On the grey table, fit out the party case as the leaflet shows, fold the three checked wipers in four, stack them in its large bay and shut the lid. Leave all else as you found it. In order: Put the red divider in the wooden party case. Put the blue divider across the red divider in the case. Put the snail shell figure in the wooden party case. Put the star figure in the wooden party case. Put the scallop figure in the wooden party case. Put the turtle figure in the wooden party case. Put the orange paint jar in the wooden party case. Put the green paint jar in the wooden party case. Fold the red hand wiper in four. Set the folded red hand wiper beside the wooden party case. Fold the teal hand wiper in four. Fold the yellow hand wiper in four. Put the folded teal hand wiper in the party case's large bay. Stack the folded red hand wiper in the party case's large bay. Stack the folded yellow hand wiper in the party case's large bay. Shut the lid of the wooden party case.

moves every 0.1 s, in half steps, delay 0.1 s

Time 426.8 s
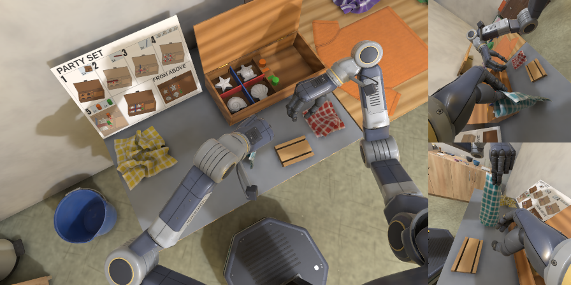C572 R564690335486592463403479485029t515524624i523569625m507569625r490540566l479539559e623696307 L525672309501595531415517450000t515461626i526451625m508449627r490457556l478458551e453660232

hold
hold
hold
hold
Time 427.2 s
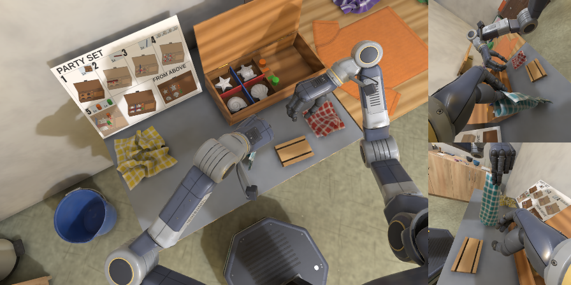C572 R564690335486592463403479485029t515524624i523569625m507569625r490540566l479539559e623696307 L525672309501595531415517450000t515461626i526451625m508449627r490457556l478458551e453660232

hold
hold
hold
hold
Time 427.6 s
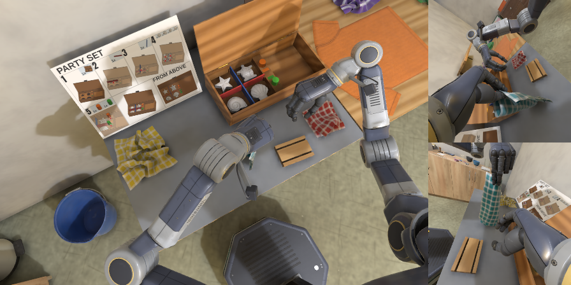C572 R564690335486592463403479485029t515524624i523569625m507569625r490540566l479539559e623696307 L525672309501595531415517450000t515461626i526451625m508449627r490457556l478458551e453660232

hold
hold
hold
hold
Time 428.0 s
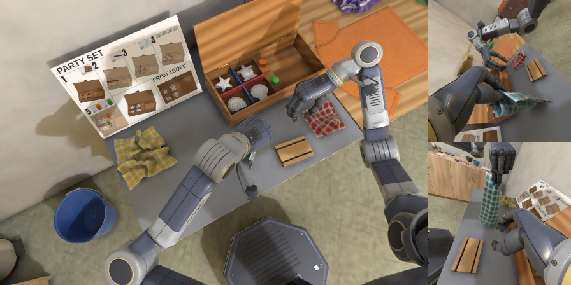C572 R564690335486592463403479485029t515524624i523569625m507569625r490540566l479539559e623696307 L525672309501595531415517450000t515461626i526451625m508449627r490457556l478458551e453660232

hold
hold
hold
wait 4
L506502500500496500500
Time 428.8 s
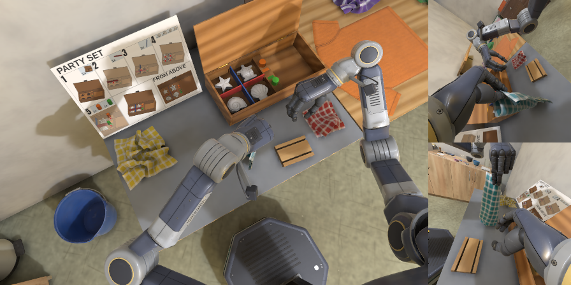C572 R564690335486592463403479485029t515524624i523569625m507569625r490540566l479539559e623696307 L525672309501595531415517450000t515461626i526451625m508449627r490457556l478458551e453660232

L513508502498494501500
L521512506496490501500e506486513
L522516510497486503500e510484518
L518518505497486503500e509486514
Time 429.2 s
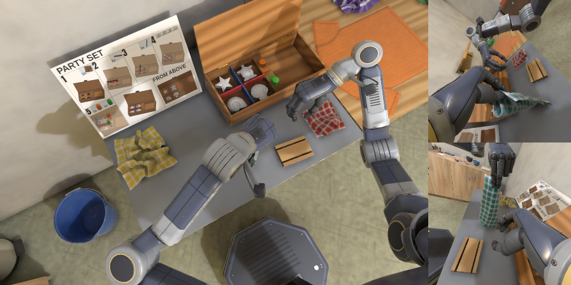C572 R564690335486592463403479485029t515524624i523569625m507569625r490540566l479539559e623696307 L528674311498596530418516445000t515461626i526451625m508449627r490457556l478458551e454658233

L508518499498488501500e504494505
L494518494500490500500
L481518487500492500500
L474512483498496501500
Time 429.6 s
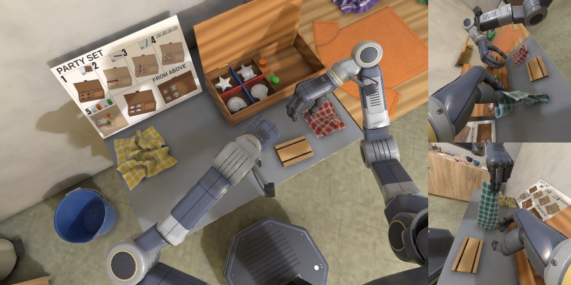C572 R564690335486592463403479485029t515524624i523569625m507569625r490540566l479539559e623696307 L529679311495596528423514438000t515461626i526451625m508449627r490457556l478458551e455657234

L471510482497500503500
L469508483
L472508484499500503500
L472510484497500503500
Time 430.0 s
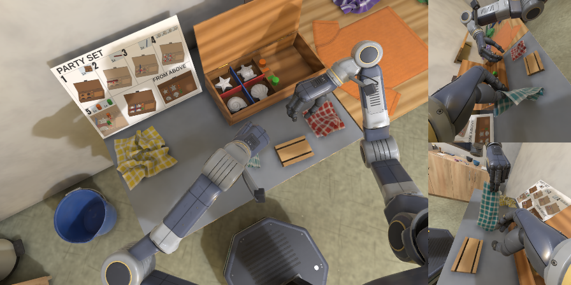C572 R564690335486592463403479485029t515524624i523569625m507569625r490540566l479539559e623696307 L522681307493596527423512437000t515461626i526451625m508449627r490457556l478458551e452659229

L472512484497500503500e491506480
L474514485499502503500e491506478
L474516485499502503500e490508476
L474518485497502503500
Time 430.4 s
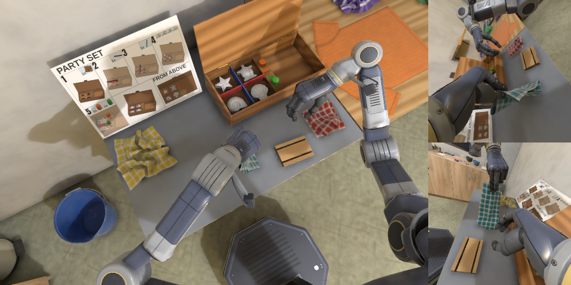C572 R564690335486592463403479485029t515524624i523569625m507569625r490540566l479539559e623696307 L517684305491596525423509437000t515461626i526451625m508449627r490457556l478458551e450661224

L474518485
L477520486499502503500
L477520486497502505500
L479522488497502505500
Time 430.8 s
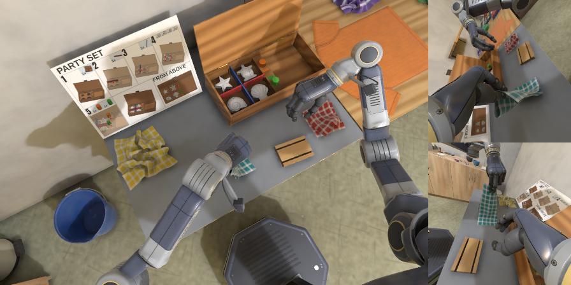C572 R564690335486592463403479485029t515524624i523569625m507569625r490540566l479539559e623696307 L511689302490597524422507438000t515461626i526451625m508449627r490457556l478458551e448664219

L480524490497502503500
L480524490497502503500
L480524490497502505500
L482526489497502505500
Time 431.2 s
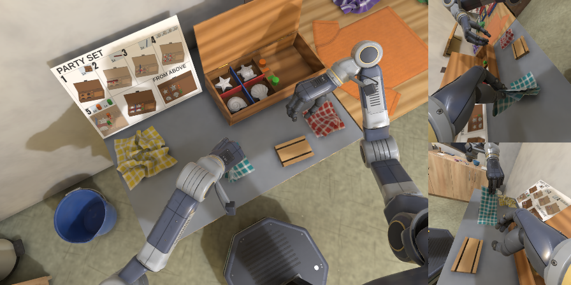C572 R564690335486592463403479485029t515524624i523569625m507569625r490540566l479539559e623696307 L506694300487597521421503439000t515461626i526451625m508449627r490457556l478458551e447667215

L484526490496504506500e496504489
L487528492496504506500e497502490
L489530493497502505500
L489530493497502505500
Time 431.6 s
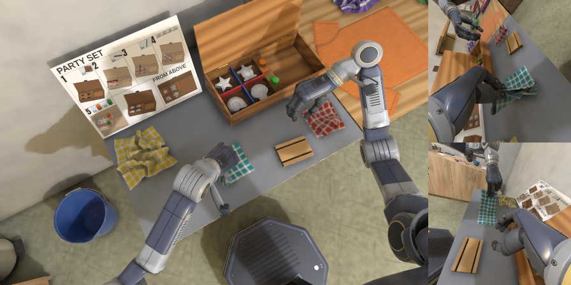C572 R564690335486592463403479485029t515524624i523569625m507569625r490540566l479539559e623696307 L503700298484597519419498441000t515461626i526451625m508449627r490457556l478458551e447668213

L489530493497502505500
L492528494497502503500
L492524496497502503500
L494518496
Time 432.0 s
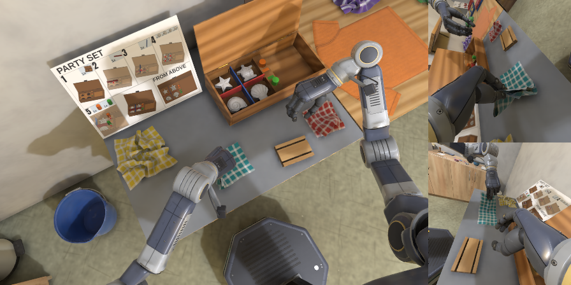C572 R564690335486592463403479485029t515524624i523569625m507569625r490540566l479539559e623696307 L501707297482597517418495443000t515461626i526451625m508449627r490457556l478458551e447671211

L497512497499502503500
hold
L499500498
hold
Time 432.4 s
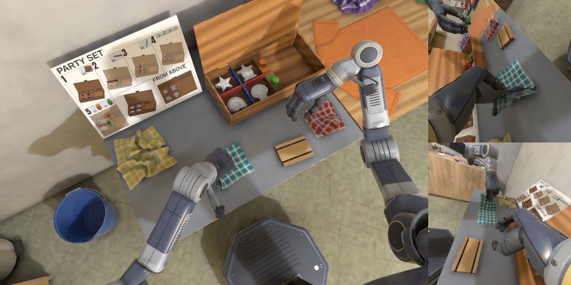C572 R564690335486592463403479485029t515524624i523569625m507569625r490540566l479539559e623696307 L500709297480597516418493443000t515461626i526451625m508449627r490457556l478458551e447672211

hold
hold
hold
hold
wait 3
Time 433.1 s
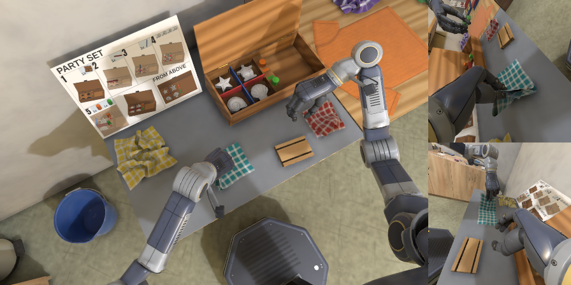C572 R564690335486592463403479485029t515524624i523569625m507569625r490540566l479539559e623696307 L500709297480597516418493443000t515461626i526451625m508449627r490457556l478458551e447672211

hold
hold
hold
hold
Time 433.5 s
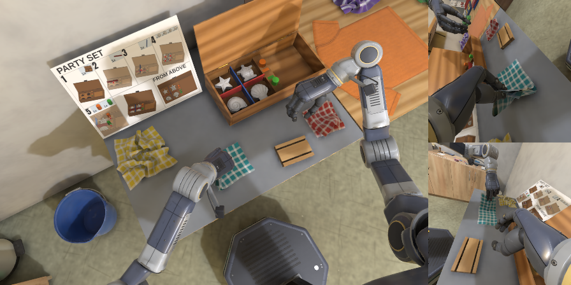C572 R564690335486592463403479485029t515524624i523569625m507569625r490540566l479539559e623696307 L500709297480597516418493443000t515461626i526451625m508449627r490457556l478458551e447672211

L506500500501500502500
L512502505499502504500
L518506509496502508500
L521508512495504510500
L523508514497504509500e508478539
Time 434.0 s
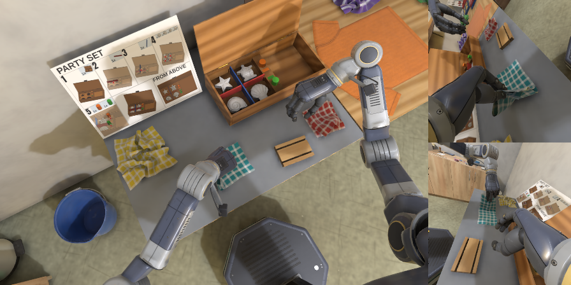C572 R564690335486592463403479485029t515524624i523569625m507569625r490540566l479539559e623696307 L502710298478596515418490444000t515461626i526451625m508449627r490457556l478458551e448671215

L523508514497504509500e511480541
L523510514495502510500
L523514512495502510500
L521516512495502510500
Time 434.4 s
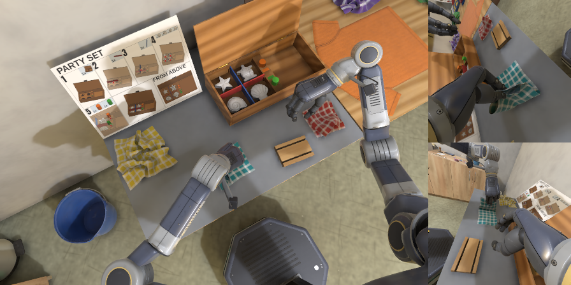C572 R564690335486592463403479485029t515524624i523569625m507569625r490540566l479539559e623696307 L506712301471595513417482447000t515461626i526451625m508449627r490457556l478458551e450667224

L519516513495500510500
L521516512495500510500
L520514510495502510500
L518516511495502510500
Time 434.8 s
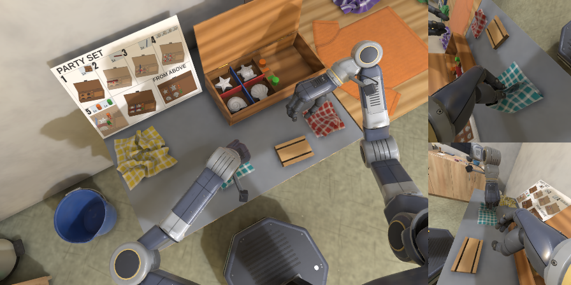C572 R564690335486592463403479485029t515524624i523569625m507569625r490540566l479539559e623696307 L510716304464593509419473448000t515461626i526451625m508449627r490457556l478458551e454665232

L518516511495500510500
L519516513495500510500
L520518510494500508500
L518520511494500508500
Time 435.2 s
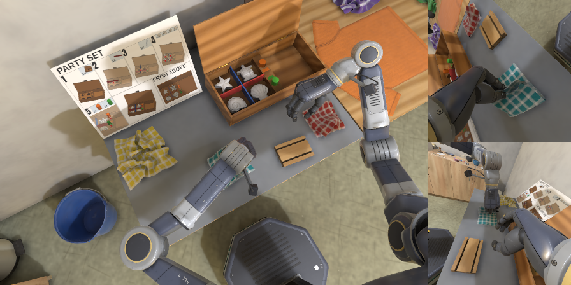C572 R564690335486592463403479485029t515524624i523569625m507569625r490540566l479539559e623696307 L514719307457590505421465450000t515461626i526451625m508449627r490457556l478458551e459664240

L518518511495500510500e527490533
L518518511495500510500
L518516509496500508500
L515516508497500505500
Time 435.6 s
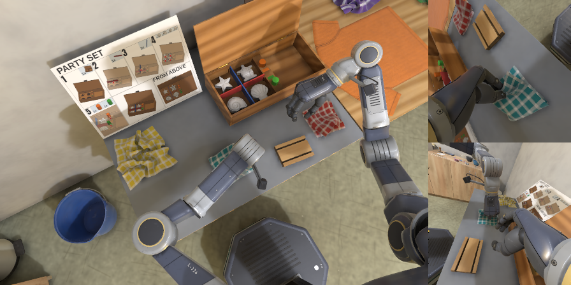C572 R564690335486592463403479485029t515524624i523569625m507569625r490540566l479539559e623696307 L518724310451587501423457452000t515461626i526451625m508449627r490457556l478458551e465663247

L513514506497500505500
L510510505
L508504504
L504502501t501484495i496505498m498507495r500501502l500501501
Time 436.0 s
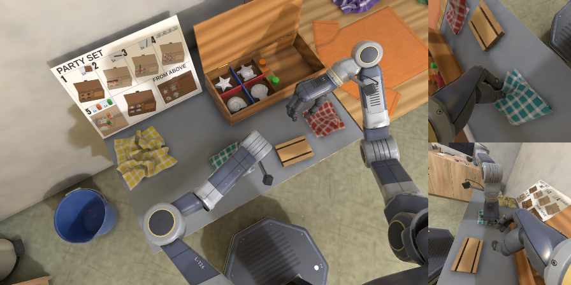C572 R564690335486592463403479485029t515524624i523569625m507569625r490540566l479539559e623696307 L521727312448585499425453453000t515461626i526451625m508449627r490457556l478458551e470664251

L502500499t500490497i497502499m498504497r500501504l501502505
L501498497t500504498i498492500m499493498r500503507l501502507
L501496497t500498498i499498499m499501498r500502507l501502506
Lt500507498i499488500m500493498r500501505l500501504
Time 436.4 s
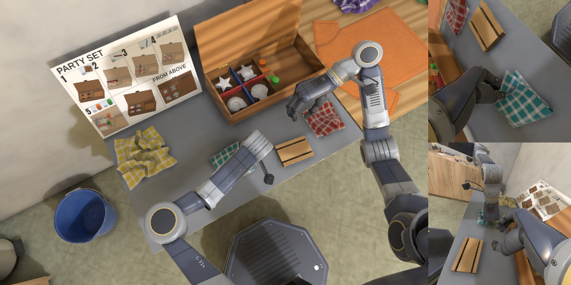C572 R564690335486592463403479485029t515524624i523569625m507569625r490540566l479539559e623696307 L522727312448585499425453453000t515460626i525448626m506447626r490459560l479460555e470664252

L501496497t500503500i499496500m500497500
L502496499t500511500i499490500m500489500r500500502l500500501
L502496499t500510501i500492500m500490501
Lt500508500
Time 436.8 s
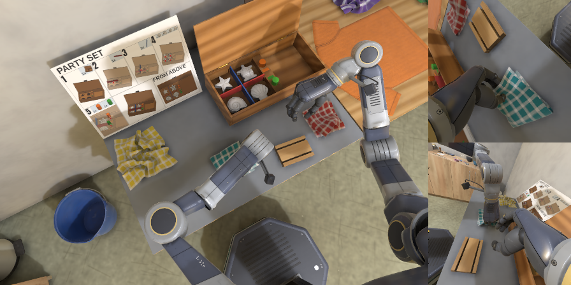C572 R564690335486592463403479485029t515524624i523569625m507569625r490540566l479539559e623696307 L522727313448585499425453453015t515468624i523438625m506438625r490460566l478461559e471664252

hold
hold
hold
L507496502
